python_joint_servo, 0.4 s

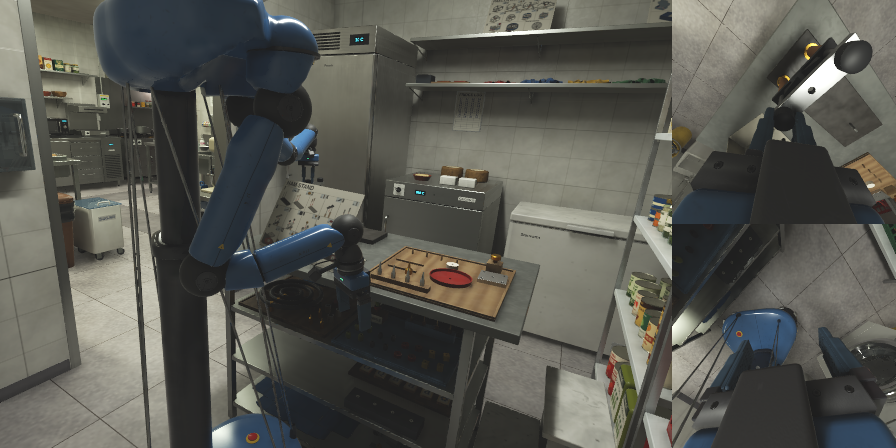R joints 0 -31 140 0 -100 -4, 268 -215 918, 15 0 -99, 8 -100 1, 94. L joints 54 60 50 0 -109 15, 461 735 1098, 1 1 -100, 93 -37 1, 29. Torso joints 735. Base. Camera -126 -982 1383, 38 89 -26, 92 -38 5
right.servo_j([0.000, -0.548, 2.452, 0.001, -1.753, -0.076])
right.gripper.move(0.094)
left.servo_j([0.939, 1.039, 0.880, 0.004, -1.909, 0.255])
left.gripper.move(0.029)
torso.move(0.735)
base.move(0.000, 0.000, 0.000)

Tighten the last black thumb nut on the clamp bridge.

right.servo_j([0.001, -0.546, 2.450, 0.002, -1.754, -0.077])
left.servo_j([0.936, 1.044, 0.870, 0.001, -1.907, -0.578])
left.gripper.move(0.000)
